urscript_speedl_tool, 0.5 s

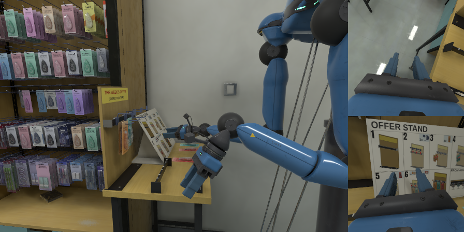R -45 257 1081, -94 13 33, 29 -24 93, 52. L 34 292 524, -57 82 -5, -9 0 100, 40. Base. Camera 410, 0 14 99, 100 2 0

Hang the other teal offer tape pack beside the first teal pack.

speedl(in_tool([-0.106, 0.210, -0.018, -0.02, -0.59, -0.05]), a=5) # right
rq_move(115) # right
speedl(in_tool([0.000, 0.000, 0.000, 0.00, 0.00, 0.00]), a=5) # left
rq_move(147) # left
set_base([0.000, 0.000, 0.000])
